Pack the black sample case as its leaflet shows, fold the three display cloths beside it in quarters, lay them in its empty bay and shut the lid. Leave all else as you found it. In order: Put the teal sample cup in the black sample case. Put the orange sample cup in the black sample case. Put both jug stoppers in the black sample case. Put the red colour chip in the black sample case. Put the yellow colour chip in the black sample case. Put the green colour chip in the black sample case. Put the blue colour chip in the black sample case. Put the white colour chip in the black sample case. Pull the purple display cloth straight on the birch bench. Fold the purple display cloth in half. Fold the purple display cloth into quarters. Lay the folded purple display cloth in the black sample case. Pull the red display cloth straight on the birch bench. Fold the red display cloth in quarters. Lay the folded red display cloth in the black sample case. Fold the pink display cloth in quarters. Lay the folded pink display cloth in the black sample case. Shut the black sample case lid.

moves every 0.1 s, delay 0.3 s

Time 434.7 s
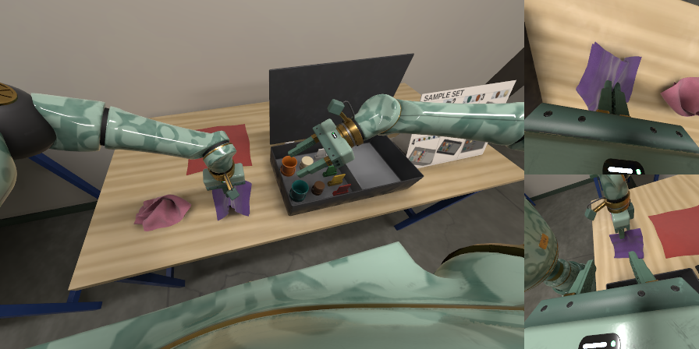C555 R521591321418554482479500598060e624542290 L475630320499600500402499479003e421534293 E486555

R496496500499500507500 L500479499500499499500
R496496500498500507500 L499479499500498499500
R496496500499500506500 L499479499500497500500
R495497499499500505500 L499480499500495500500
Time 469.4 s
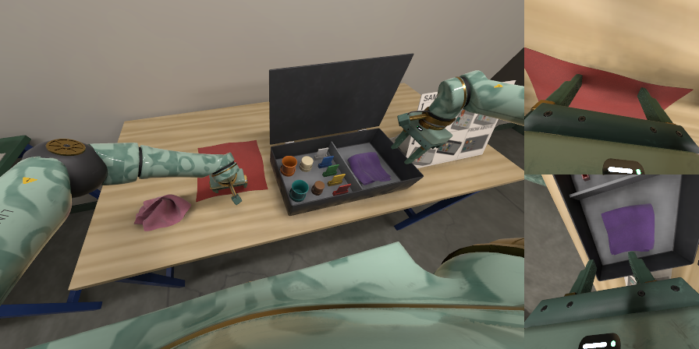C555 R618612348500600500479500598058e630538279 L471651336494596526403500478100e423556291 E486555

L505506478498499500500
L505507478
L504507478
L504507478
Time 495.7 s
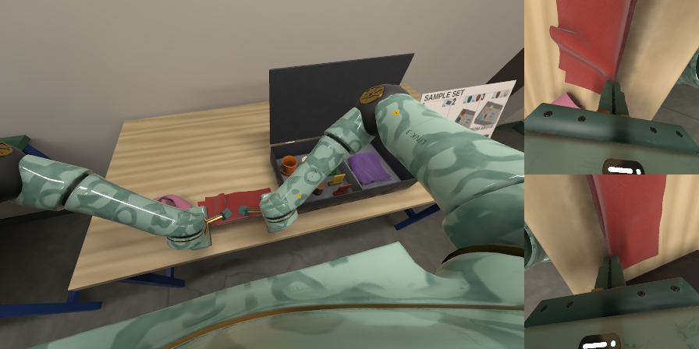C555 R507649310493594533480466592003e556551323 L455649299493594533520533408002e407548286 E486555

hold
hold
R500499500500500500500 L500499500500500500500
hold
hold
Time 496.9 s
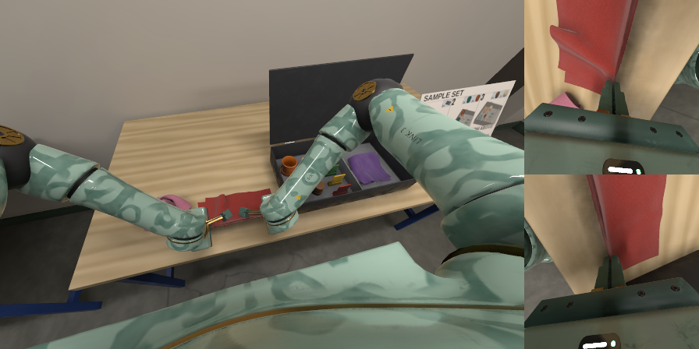C555 R507650310492594533480466592003e554550323 L456650299493594533520533408002e409546288 E486555

R501499498 L500499497
R501498497499500499500 L500498497
R501497496498500499500 L501497496499500500500
R501496494498501499500 L501496494498501500500e496500498
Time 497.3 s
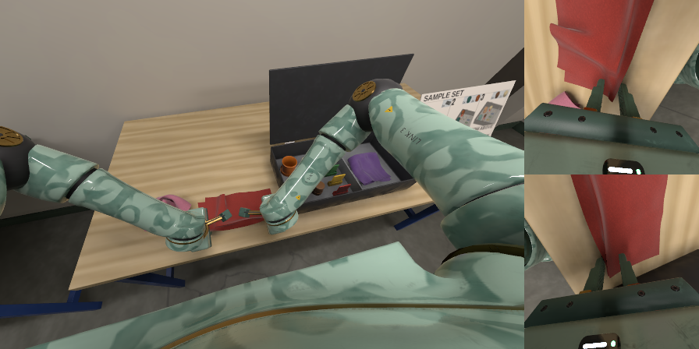C555 R507650309493594533480466592027e554550323 L455650298493594533520533408026e409546288 E486555

R501494492497501500500 L502495492498501500500e493503496
R502493490497500500500 L502493490497500499500e493501496
R502490491496500499500 L503489491496500499500e494494498
R502486492495500498500 L502486492495500499500
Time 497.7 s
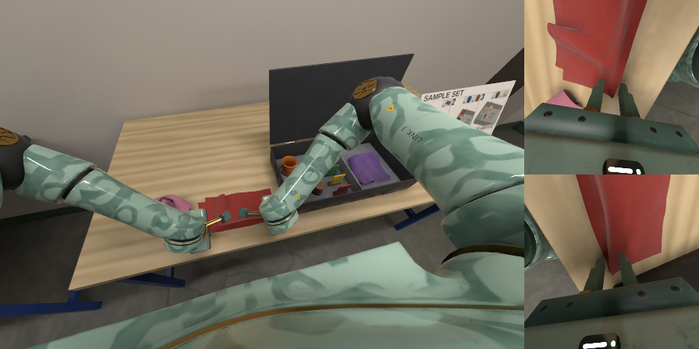C555 R508648307494595530480469593027e555549323 L456648296493595531519531407026e407546287 E486555

R501480494493500498500 L501480494493500499500
R501475496491500498500 L501476496491500498500
R502470499490500499500 L500473499490499497500
R504466502489500500500 L498473502490498498500
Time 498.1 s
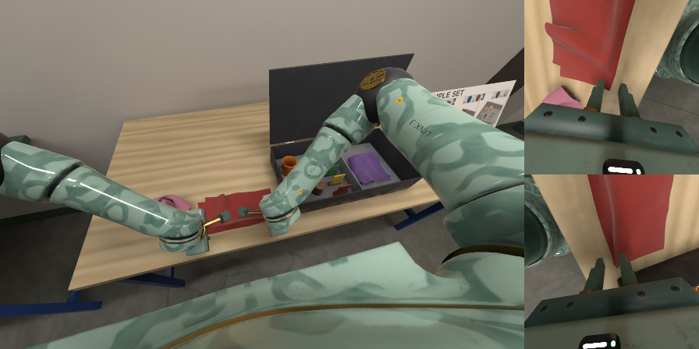C555 R508642303496597523480477595027e557544324 L456642292495597523520524405026e404541286 E486555

R507463506490500501500 L495474506491497498500e486480490
R509461509491500502500 L492476509492496498500e482487487
R510463510493500502500 L491479510494496498500e485491488
R509468510494500502500 L492483510495496499500
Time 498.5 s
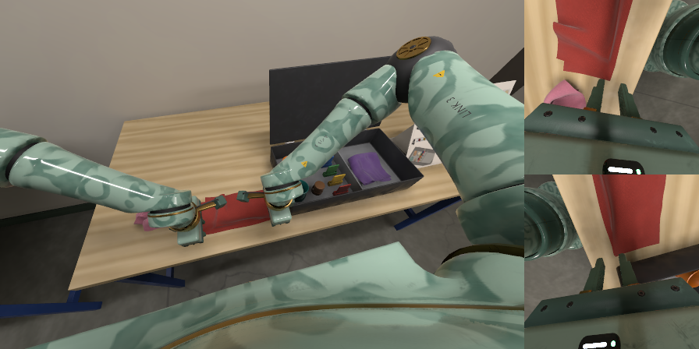C555 R510627304496600508479491597027e567532324 L455631293498600509523509403026e399531283 E486555

R507477508495500502500 L494488507496497499500
R505486505 L496493504498498500500
R502493502499500500500 L498496502499499500500
hold
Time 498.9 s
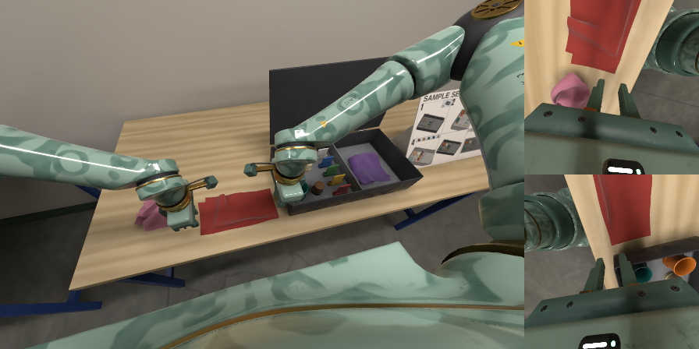C555 R514614308492600499479499598027e579523320 L452624297500600501528501404026e394528279 E486555

hold
hold
hold
R501499500500500501540 L500500500500498500531
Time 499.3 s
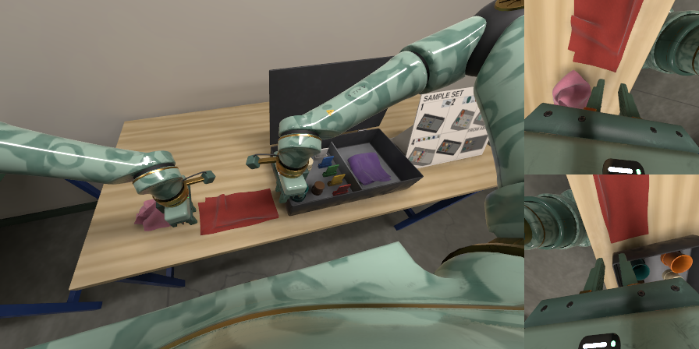C555 R514612309492600498479500598027e581522320 L451623298500600500529500404026e394527278 E486555

R501499500499500503540 L501501501500497500500
R501497501499500506540 L503501502500495500500
R501496502499500508526 L505501504500492500500
R502494504498500511500 L506502505500488500500
R502493504497500514500 L506503506501486500500
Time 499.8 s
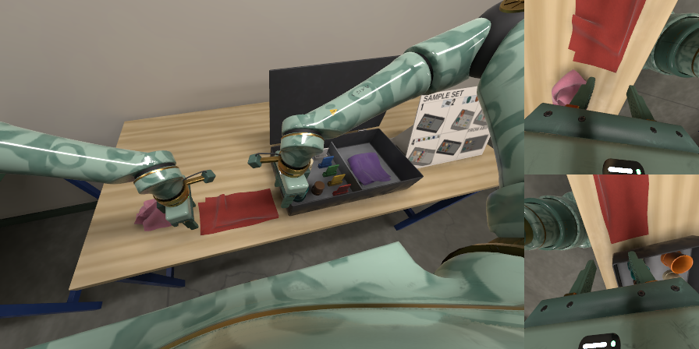C555 R515612309488599497479500598068e584523319 L452623298500600500533500406057e395528279 E486555

R503491504496500516500 L508503507501484500500
R503491504495500517500 L509503508500483500500
R502490505496500518500 L509503509500482500500
R502489505496500518500 L509504508500482500500
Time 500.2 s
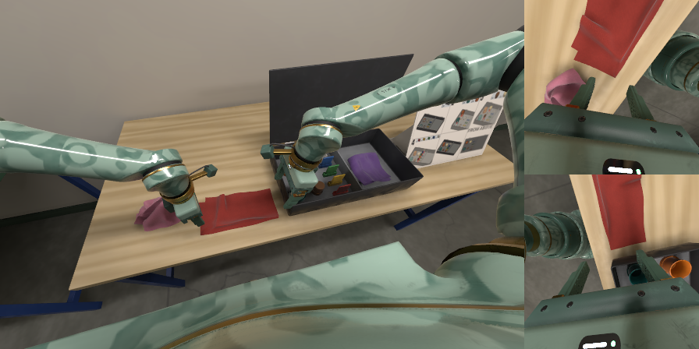C555 R515609311469595493479500598085e598527313 L455624301500600500552500415057e396531281 E486555

R501489505496500518500 L509505509500482500500
R500489505496500518500 L510505509500482500500
R498489505496500517500 L511505509501482500500
R497489505496500517500 L511506509501482500500
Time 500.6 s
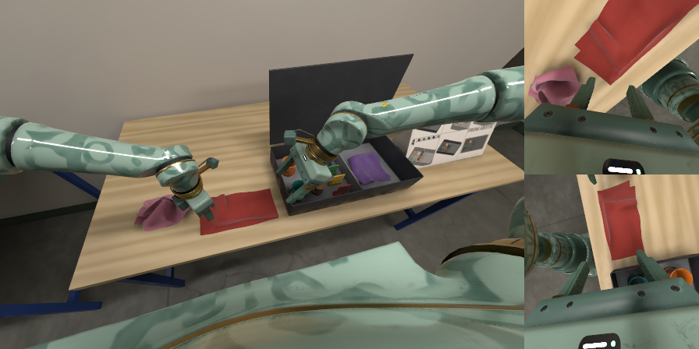C555 R516604313445583488479500598085e612534304 L459626305500600500573500432057e399535283 E486555

R495489505497500517500 L512507509500482500500
R494488504497500517500 L513508509500482500500
R493487504496500517500 L513508510501482500500
R493488504496500516500 L513507510501482500500
